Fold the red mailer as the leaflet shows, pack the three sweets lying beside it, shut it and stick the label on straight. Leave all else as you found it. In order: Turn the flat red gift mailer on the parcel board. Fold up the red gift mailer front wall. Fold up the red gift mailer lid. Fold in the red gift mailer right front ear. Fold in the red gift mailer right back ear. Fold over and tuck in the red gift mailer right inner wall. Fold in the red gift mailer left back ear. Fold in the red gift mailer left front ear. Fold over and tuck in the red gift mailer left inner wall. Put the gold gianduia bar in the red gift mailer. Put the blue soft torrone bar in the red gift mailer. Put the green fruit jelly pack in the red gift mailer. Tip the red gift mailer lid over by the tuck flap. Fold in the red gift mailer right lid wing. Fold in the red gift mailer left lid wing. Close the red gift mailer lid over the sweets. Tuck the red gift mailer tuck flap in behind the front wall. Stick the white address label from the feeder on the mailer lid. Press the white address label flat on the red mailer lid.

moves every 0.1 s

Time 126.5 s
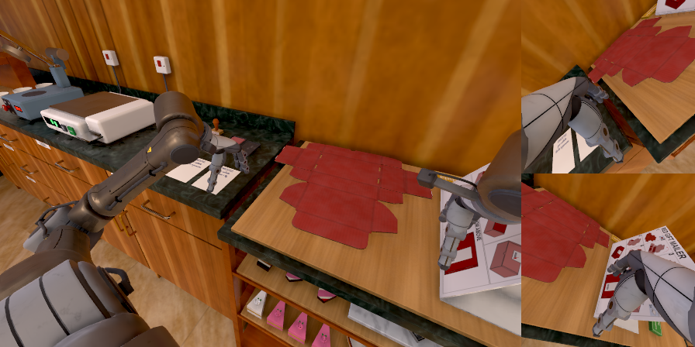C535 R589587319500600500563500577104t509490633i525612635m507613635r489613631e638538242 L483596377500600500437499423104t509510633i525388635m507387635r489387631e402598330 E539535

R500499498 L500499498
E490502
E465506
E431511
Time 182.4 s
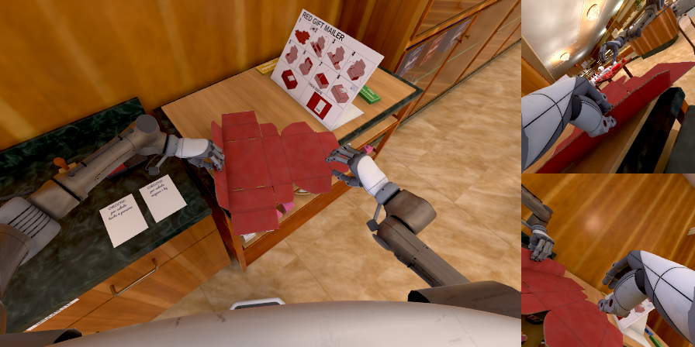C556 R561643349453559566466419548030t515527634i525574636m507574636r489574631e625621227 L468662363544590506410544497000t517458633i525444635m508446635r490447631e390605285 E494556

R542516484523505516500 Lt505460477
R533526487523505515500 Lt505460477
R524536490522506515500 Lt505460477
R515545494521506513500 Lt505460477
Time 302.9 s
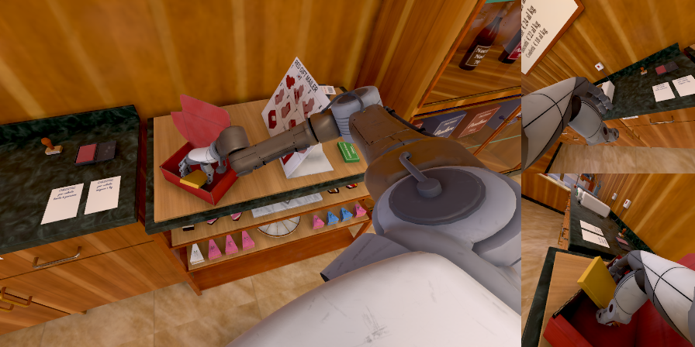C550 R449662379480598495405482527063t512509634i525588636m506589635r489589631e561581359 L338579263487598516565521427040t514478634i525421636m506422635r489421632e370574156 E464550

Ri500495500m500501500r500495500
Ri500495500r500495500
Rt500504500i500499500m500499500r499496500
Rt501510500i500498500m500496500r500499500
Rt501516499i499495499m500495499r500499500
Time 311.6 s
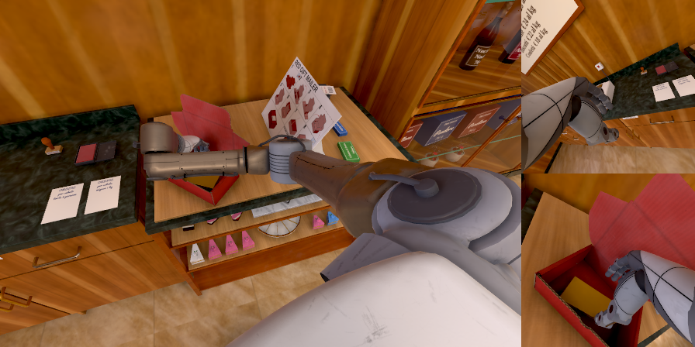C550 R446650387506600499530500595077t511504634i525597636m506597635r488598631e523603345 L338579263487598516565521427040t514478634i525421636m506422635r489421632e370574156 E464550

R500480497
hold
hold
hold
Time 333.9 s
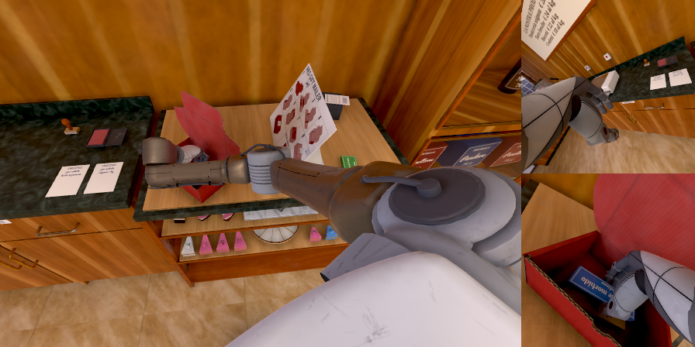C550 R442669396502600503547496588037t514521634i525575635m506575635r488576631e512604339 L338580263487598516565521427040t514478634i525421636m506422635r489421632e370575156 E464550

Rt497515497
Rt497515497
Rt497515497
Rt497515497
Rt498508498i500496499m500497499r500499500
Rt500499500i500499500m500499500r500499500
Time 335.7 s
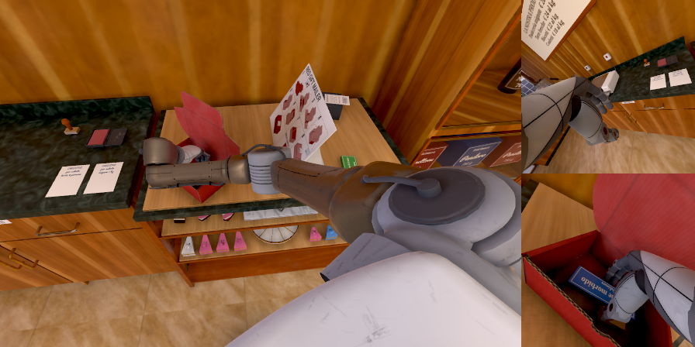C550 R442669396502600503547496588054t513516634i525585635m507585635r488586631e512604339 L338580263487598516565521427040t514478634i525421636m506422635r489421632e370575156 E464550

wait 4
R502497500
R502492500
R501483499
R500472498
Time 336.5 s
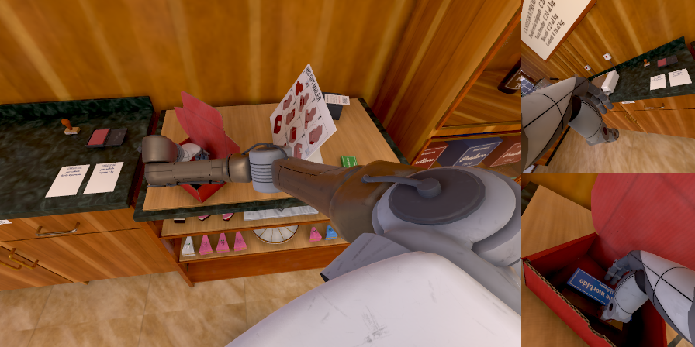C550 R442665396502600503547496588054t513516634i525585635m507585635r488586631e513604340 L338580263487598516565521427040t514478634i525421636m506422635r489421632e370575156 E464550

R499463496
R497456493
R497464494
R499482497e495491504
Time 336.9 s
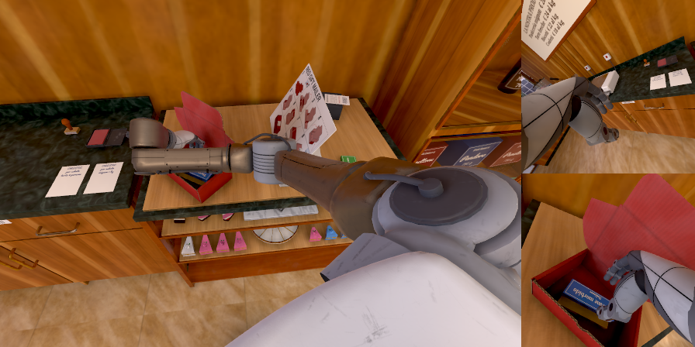C550 R440649394501600504547496588054t513516634i525586635m507585635r488586631e514600343 L338580263487598516565521427040t514478634i525421636m506422635r489421632e370575156 E464550

hold
hold
hold
R501499499
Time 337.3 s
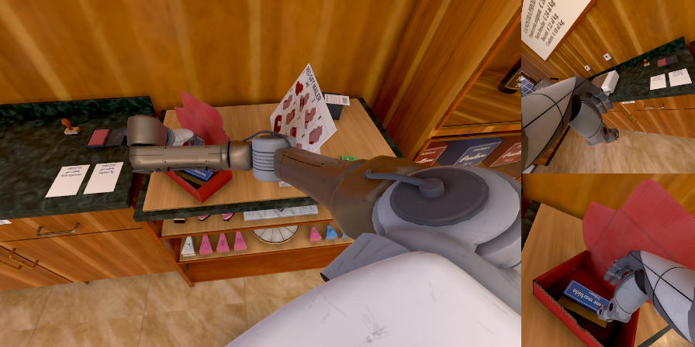C550 R440649393502600503547496588054t513516634i525586635m507585635r488586631e514599344 L338580263487598516565521427040t514478634i525421636m506422635r489421632e370575156 E464550

R501498495500499500500t500499500i499502500m500502500r500502500
R497494478500489500500t499495500i499505500m500506500r500505500
R495491459500477500500t499492500i500508500m500509500r500508500
R502490450500472500500t498490500i500510500m500510500r500510500e530509506
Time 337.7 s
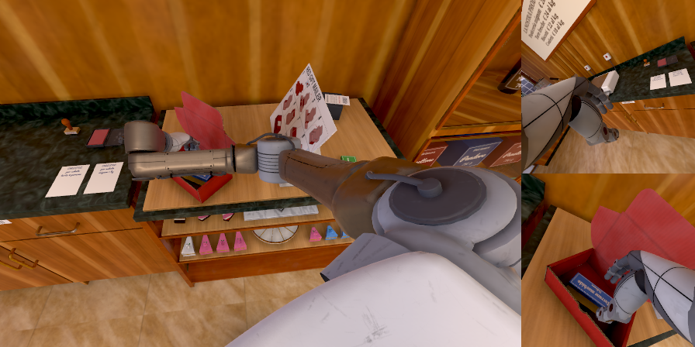C550 R439647384501600504532496595064t512511634i525591636m507591635r488591631e519601344 L338580263487598516565521427040t514478634i525421636m506422635r489421632e371575156 E464550

R512492450499472500500t498489500i500511500m500510500r500511500e537507508
R529497458499474500500t498489500i500511500m500510500r500511500e548506508
R543501467499475500500t498490500i500510500m500510500r500510500e560504508
R554504476499478500500e569500506
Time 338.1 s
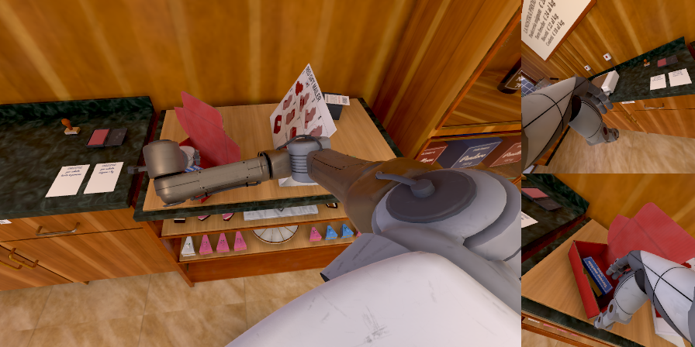C550 R449645367500600505493495600092t510497634i525606636m507604635r488606632e540604348 L338580263487598516565521427040t514478634i525421636m506422635r489421632e370575156 E464550

R560506482498480500500e574494503
R562506486499482500500e576488500
R563506487499483499500e576482496
R564507487499484499500e576476491
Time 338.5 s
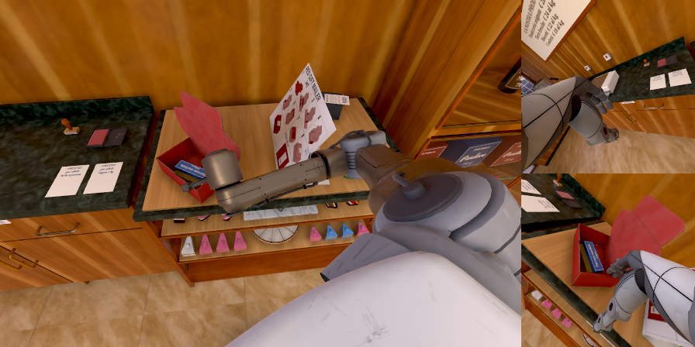C550 R474647360499600504466496594097t509494634i525608636m507608635r488608632e571600347 L338580263487598516565521427040t514478634i525421636m506422635r489421632e370575156 E464550

R563507488499484500500e575469487
R563508488499484500500e571463483
R563507488499484500500e567456479
R562506487499485500500e561450477
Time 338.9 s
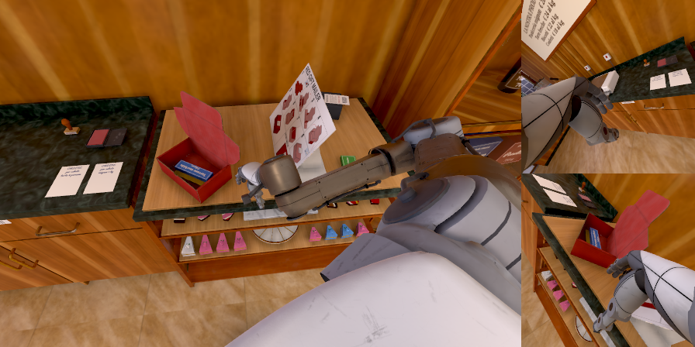C550 R500651355498600503445496583097t509494634i525608636m507608635r488608632e602584340 L338580263487598516565521427040t514478634i525421636m506422635r489421632e369575156 E464550

R563507487500486500500e554445475
R563507488500486500500e544443474
R562507489499486500500
R562507491499485500500
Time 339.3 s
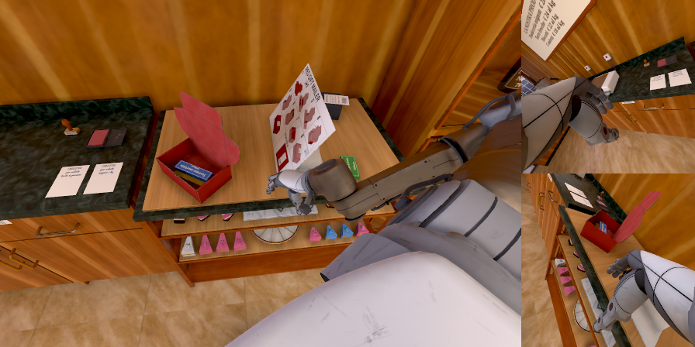C550 R526654349497600503428496570097t509494634i525608636m507608635r488608632e622561329 L338580263487598516565521427040t514478634i525421636m506422635r489421632e369575156 E464550

R560507495500486500500
R551506501499488500500
R540505507499489500500
R534505510499490500500
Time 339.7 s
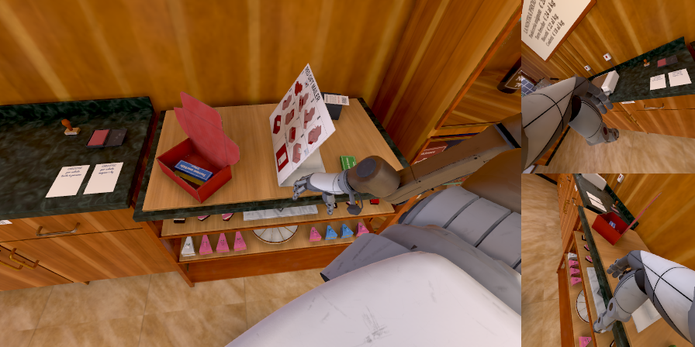C550 R546656350496600502416496554097t509494634i525608636m507608635r488608632e630547320 L337580263487598516565521427040t514478634i525421636m506422635r489421632e369575156 E464550

R537505519499490499500
R544504533500489499500e522538458
R545503543500487500500e513543469
R541503548500487500500e500538491
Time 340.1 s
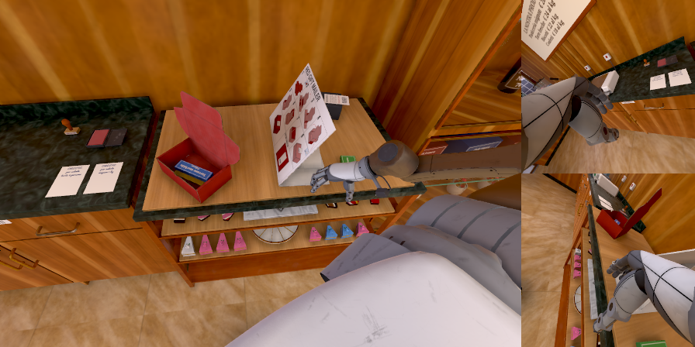C550 R564658362497600501408497539097t509494634i525608636m507608635r488608632e638560304 L337580263487598516565521427040t514478634i525421636m506422635r489421632e369575157 E464550

R535502551500487500500e490532510
R533502553500487500500e484528521
R533502552500488499500e479526528
R534501551501490499500e475523533
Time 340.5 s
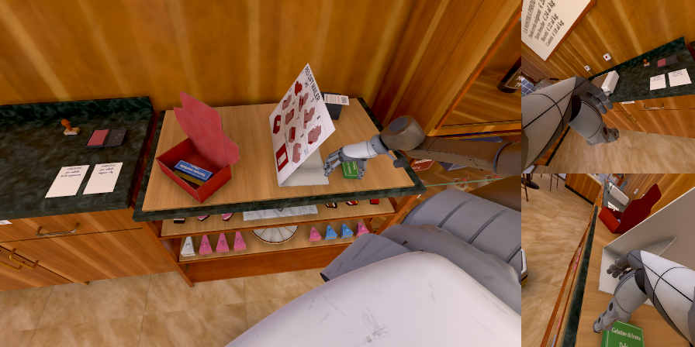C550 R579660384496600500402496520097t509494634i525608636m507608635r488608632e632574310 L337580263486598516565521427040t514478634i525421636m506422635r489421632e369575156 E464550

R534501550501492499500
R534501551501495499500
R524500539501497499500
R510499518
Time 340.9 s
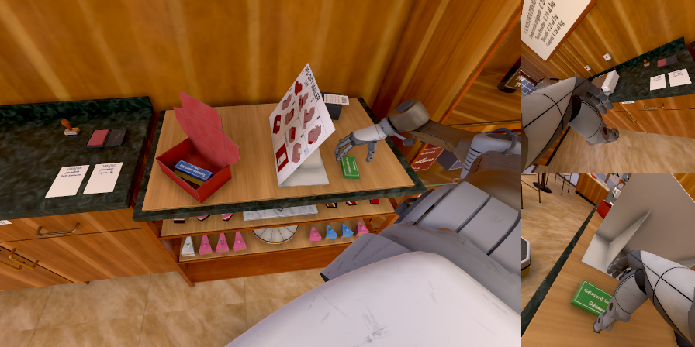C550 R593661404495600500401495512097t509494634i525608636m507608635r488608632e618583325 L337580263486598516565521427040t514478634i525421636m506422635r489421632e369575156 E464550

hold
hold
hold
R499498499
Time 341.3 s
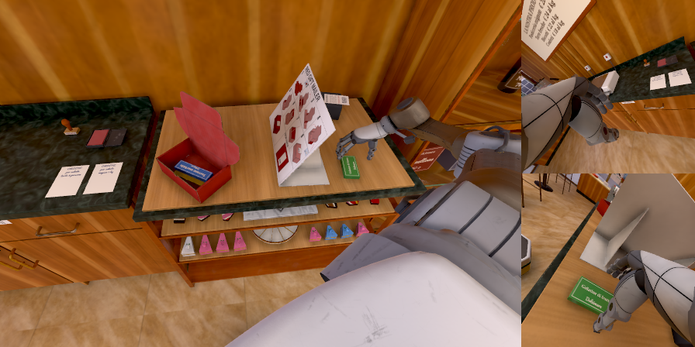C550 R593661405496600501401496512097t509494634i525608636m507608635r488608632e617583327 L338580263486598516565521427040t514478634i525421636m506422635r489421632e369575156 E464550

R498501500t500501500i500499500m500498500r500498500
R496509500500498500500t501504500i500496500m500495500r500496500
R495517499500496500500r500496500
R496519498500496500500t501504500i500496500m500495500r500495500
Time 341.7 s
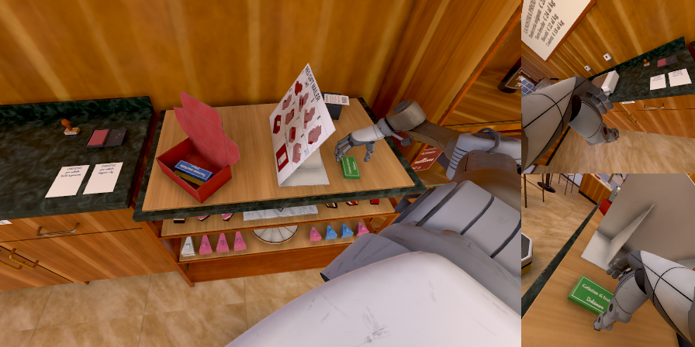C550 R592665405496600500400496509090t510498634i525604636m507603635r488605631e614586328 L337580263486598516565521427040t514478634i525421636m506422635r489421632e369575156 E464550

R497518498t501504500i500496500m500495500r500495500
R499516498500499499500t501504500m500495500r500495500
R500514498t501504500i500496500m500495500r500495500
R500507499t501504500i500496500m500495500r500495500
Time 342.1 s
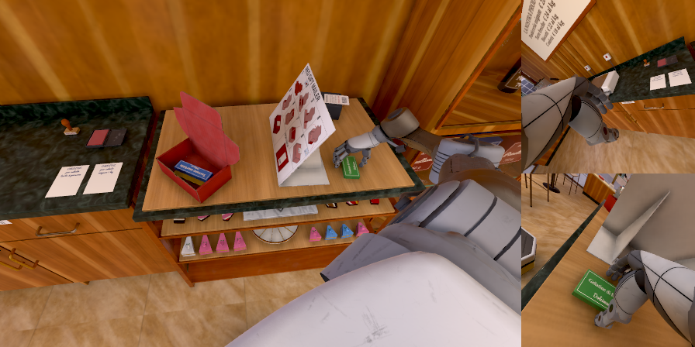C550 R592672405497600500400497506081t511502634i525600636m507598635r488599631e609591330 L338580263486598516565521427040t514478634i525421636m506422635r489421632e369575156 E464550

Rt501504500m500495500r500495500
Rt501504500i500496500m500495500r500495500
Rt501505500i500496500m500495500r500495500
Rt501505500i500496500m500495500r500495500
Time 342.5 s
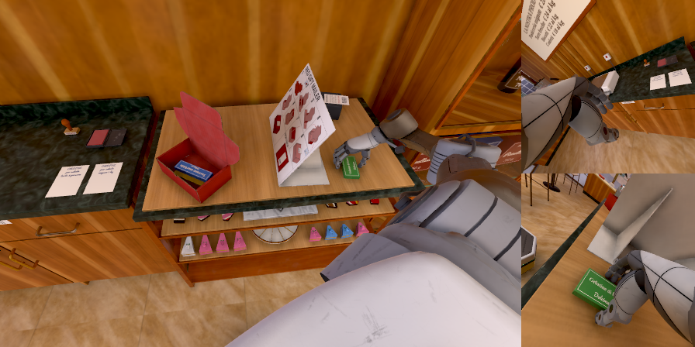C550 R591673405497600500400497506071t511506634i525594636m507591635r488592631e609591330 L338580263486598516565521427040t514478634i525421636m506422635r489421632e369575156 E464550

Rt501505500i500496500m500495500r500495500
Rt501505500i500496500m500495500r500495500
Rt501506500i500496500m500495500r500495500
Rt501506500i500496500m500495500r500495500
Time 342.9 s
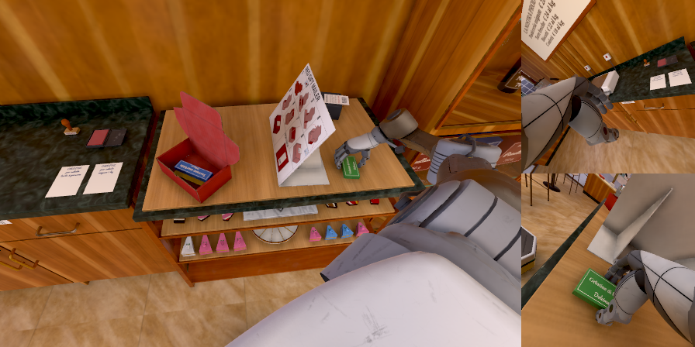C550 R592673405497600500400497506061t512509634i525590636m507584635r488585631e609591330 L338580263486598516565521427040t514478634i525421636m506422635r489421632e369575156 E464550

Rt501506500i500495500m500495500r500495500
Rt500501500i500495500m500499500r500495500
Ri500495500r500498500
Ri500495500m500501500r500501500
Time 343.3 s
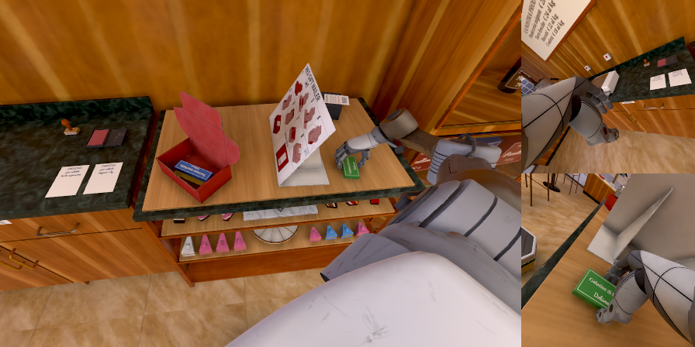C550 R591673405497600500400497506057t512510634i524583636m507582636r488581632e609591330 L338580263486598516565521427040t514478634i525421636m506422635r489421632e369575156 E464550

Ri500494500r500501500
Rt500503501i500499500m500499500r500499500
Rt501509500i500497499m500497499
Rt501515499i500494499m500496499r500498499
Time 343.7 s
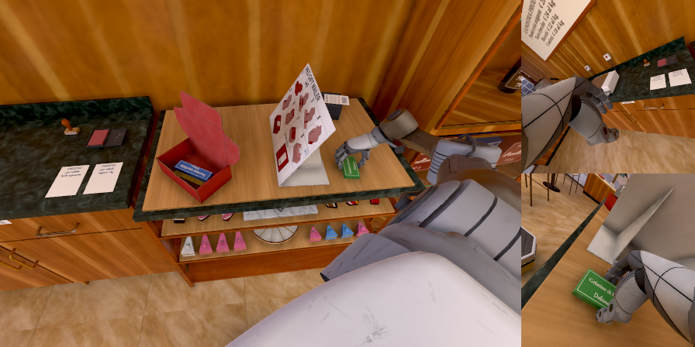C550 R591673405497600500400497506055t512510634i525582636m507582635r488582632e609591330 L338580263486598516565521427040t514478634i525421636m506422635r489421632e369575156 E464550

Rt501518498i499492498m500495499r500497499
R500498499t501516498
R500490499t501517498i499491498m500495499r500498500
R499480498t501516499
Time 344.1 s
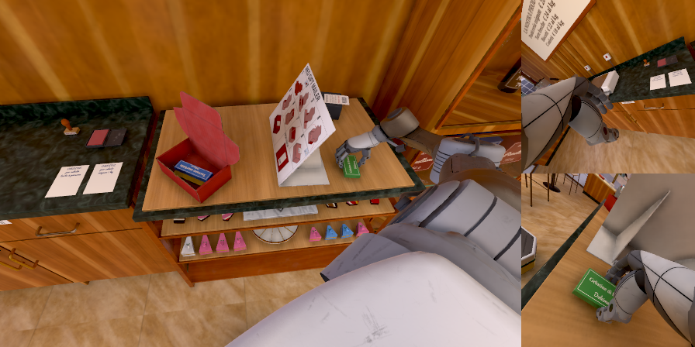C550 R592671405497600500400497506053t512512634i524581635m507581635r488582631e610590330 L338580263486598516565521427040t514478634i525421636m506422635r489421632e369575156 E464550

R496473492t501516499
R491472484500501501500t501516499
R482476473500503501500t501516498i500491499
R473480462500505501500t501517498
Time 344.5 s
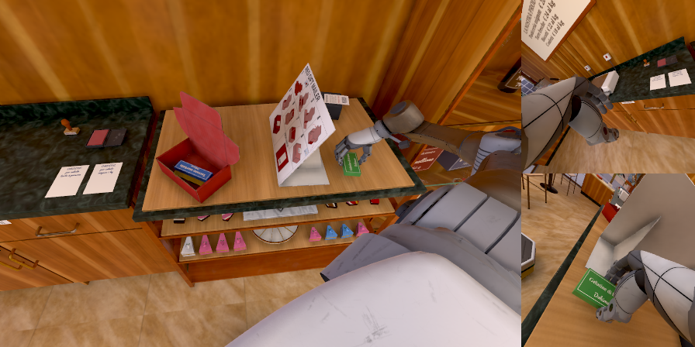C550 R587662399497600500400497508053t512512634i525581635m507581635r488581631e622580322 L338580263486598516565521427040t514478634i525421636m506422635r489421632e369575156 E464550

R468483454500507501500t501517498e532474467
R465485451500508501500t501516498
R465487450500509501500t501516498
R464487450500511501500t501516498
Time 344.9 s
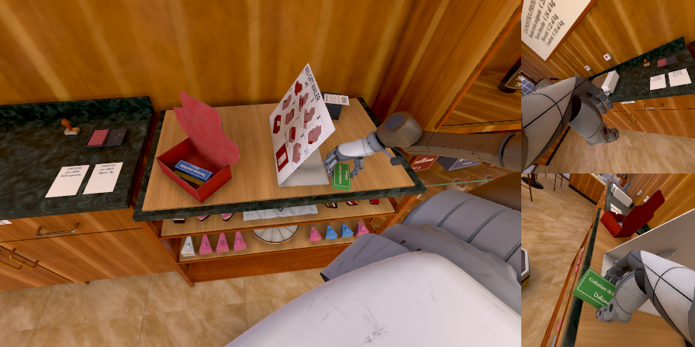C550 R571655377498600501402498522053t512512634i525581635m507581635r488582631e634567310 L337580263486598516565521427040t514478634i525421636m506422635r489421632e369575156 E464550

R463487452500512501500t501516498
R461487456500513501500t501516498
R458490464500514501500t501516498
R456492471500513501500t501516499
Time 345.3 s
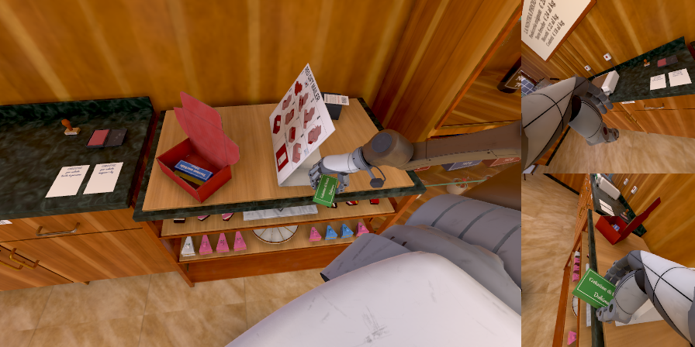C550 R553651360498600501409497541053t512512634i525581635m507581635r488582631e635550311 L337580263486598516565521427040t514478634i525421636m506422635r489421632e369575157 E464550

R464494482500510501500t501516499
R477495493500506501500t500516499
R485497498500504501500t501517498
R488498497500504501500t501517498
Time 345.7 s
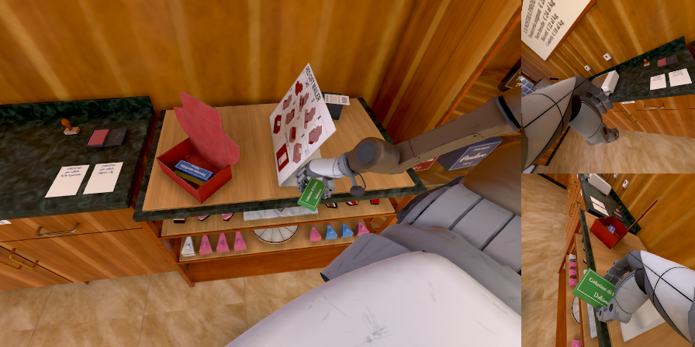C550 R544649356497600502413497550053t512512634i525581635m507581635r488582631e626539324 L338580263486598516565521427040t514478634i525421636m506422635r489421632e369575156 E464550

R488497497500505501500t501517498
R487497497500504500500t500516498
R486498498500504500500t500516498
R486499498500504500500t500516498
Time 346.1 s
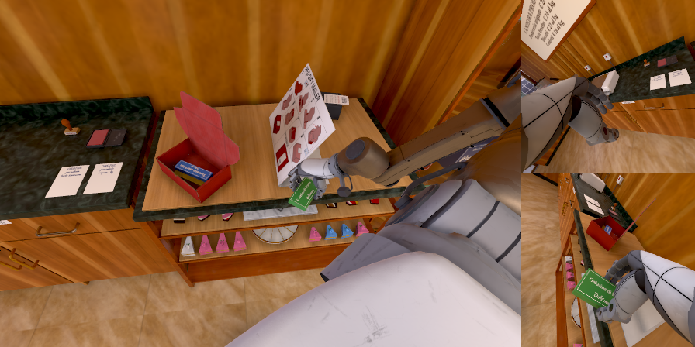C550 R538648356497600502417496555053t512512634i525581635m507581635r488582631e622539328 L337580263486598516565521427040t514478634i525421636m506422635r489421632e369575156 E464550

R474498499500508500500t500516498
R456496500501514500500t500516498e481528524
R444496501501517500500t500516498e472542531
R439496501500518500500t500516498e464550533
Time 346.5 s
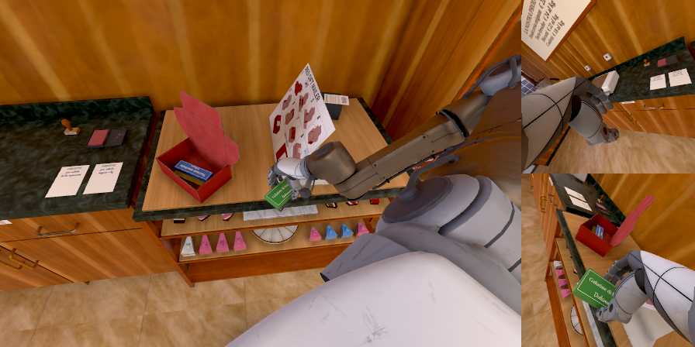C550 R518648357497600502430496571053t512512634i525581635m507581635r488582631e615550337 L337580263486598516565521427040t514478634i525421636m506422635r489421632e369575156 E464550

R439496500500519500500t500516498e455553533
R438494501501520500500t500516498
R438494502501521500500t500516498
R438495502501521500500t500516498r501497500
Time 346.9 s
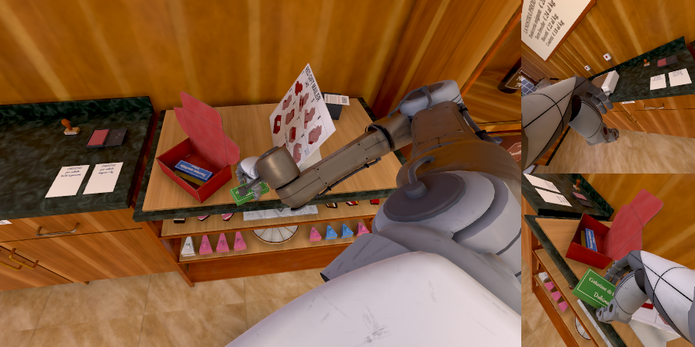C550 R493647357499600502454498589053t512512634i525581635m507581635r488582631e594572350 L338580263486598516565521427040t514478634i525421636m506422635r489421632e369575156 E464550

R438495502501522500500t500516498e422543520
R438495502501523500500t500516498e418536514
R438495503501523501500t500517498r500497499e416531506
R438495505501524501500t500517498e417526499
